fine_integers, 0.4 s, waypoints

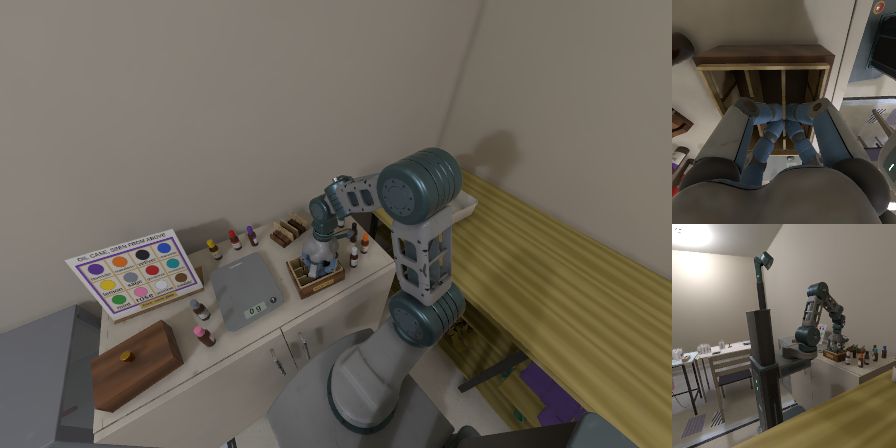R 393 -101 53, 2 16 -99, -59 80 12, 5, tips 0 -12 156, 12 0 157, 0 12 156, -12 0 157. Base. Camera 5 114 711, 56 -42 -71, -60 -80 0
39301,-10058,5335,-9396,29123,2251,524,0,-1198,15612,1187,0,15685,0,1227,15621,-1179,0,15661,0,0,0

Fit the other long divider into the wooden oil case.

39300,-10063,5431,-9400,29145,2229,2715,0,-2472,15676,2466,0,15716,0,2391,15696,-2437,0,15688,10,0,2
